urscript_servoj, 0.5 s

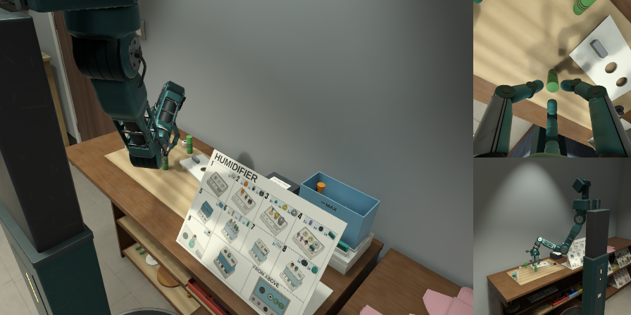R joints -36 19 96 32 -90 131, 399 305 109, 0 0 -100, 4 -100 0, 34, tips 0 -25 152, 22 13 153, -22 13 153. Torso joints 718. Base. Camera -241 -630 752, 64 56 -52, 68 -73 5
servoj([-0.6298, 0.3350, 1.6700, 0.5632, -1.5692, 2.2850])
rq_move(196)
set_thumb([0.000, -0.025, 0.152])
set_index([0.022, 0.013, 0.153])
set_middle([-0.022, 0.013, 0.153])
set_torso([0.718])
set_base([0.000, 0.000, 0.0000])

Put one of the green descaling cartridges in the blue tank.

servoj([-0.6285, 0.3155, 1.6330, 0.5648, -1.5223, 2.2535])
rq_move(195)
set_thumb([0.000, -0.025, 0.153])
set_index([0.022, 0.013, 0.152])
set_base([0.000, 0.000, 0.0003])
